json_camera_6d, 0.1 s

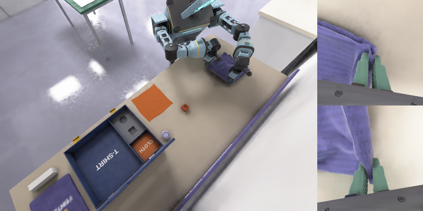R 417 -344 1229, 9 42 90, -71 66 -24, 10. L 570 -201 1150, 10 41 91, -71 67 -23, 8. Base. Camera 1850, -6 -45 -89
{"right": {"position": [0.417, -0.344, 1.229], "rotation": [0.696, 0.622, -0.359, -0.713, 0.659, -0.240], "gripper": 0.010}, "left": {"position": [0.570, -0.201, 1.150], "rotation": [0.699, 0.619, -0.358, -0.709, 0.667, -0.229], "gripper": 0.008}, "base": [0.000, 0.000, 0.000]}

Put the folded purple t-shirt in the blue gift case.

{"right": {"position": [0.410, -0.352, 1.204], "rotation": [0.708, 0.611, -0.355, -0.702, 0.666, -0.254], "gripper": 0.006}, "left": {"position": [0.566, -0.212, 1.125], "rotation": [0.717, 0.602, -0.351, -0.691, 0.679, -0.246], "gripper": 0.006}, "base": [0.000, 0.000, 0.000]}
